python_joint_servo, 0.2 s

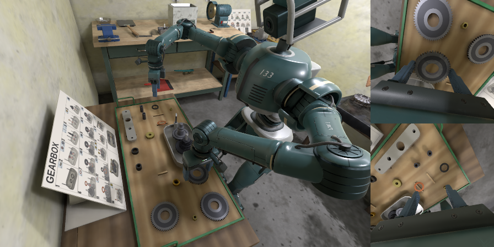R joints 105 57 -102 107 -82 88 -107, 443 -267 170, 0 0 -100, -42 -91 0, 66. L joints 109 45 -120 114 -84 70 -20, 412 188 95, 0 0 -100, 100 9 0, 83. Torso joints 363. Base. Camera 622 505 676, -31 -67 -68, -93 36 7
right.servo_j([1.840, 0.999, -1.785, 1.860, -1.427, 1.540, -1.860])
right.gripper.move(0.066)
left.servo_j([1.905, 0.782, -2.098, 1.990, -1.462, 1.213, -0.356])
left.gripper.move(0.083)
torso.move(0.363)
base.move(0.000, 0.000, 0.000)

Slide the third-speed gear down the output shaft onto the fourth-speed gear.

right.servo_j([1.842, 1.000, -1.784, 1.860, -1.426, 1.541, -1.861])
left.servo_j([1.998, 0.735, -2.044, 1.992, -1.347, 1.290, -0.336])
left.gripper.move(0.073)
torso.move(0.362)
